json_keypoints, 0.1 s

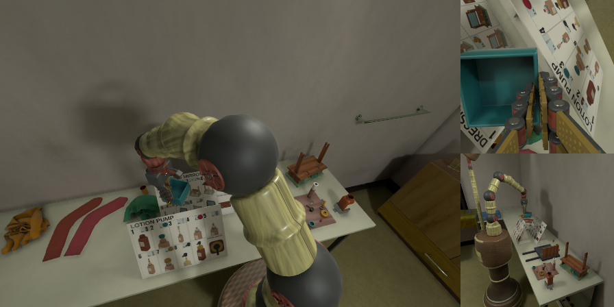R 544 129 371, -1 1 -100, -67 74 1, 4. Base. Head -33 43. Camera 47 148 1015, 61 -40 -68, -55 -84 0
{"arm": {"points": [544.8, 127.5, 491.2, 551.7, 120.0, 371.0, 535.8, 137.6, 371.4]}, "base": [0.0, 0.0, 0.000], "head": [-0.579, 0.749]}

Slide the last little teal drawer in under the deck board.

{"arm": {"points": [524.7, 63.6, 485.8, 531.1, 56.1, 365.8, 516.8, 70.1, 365.8]}}
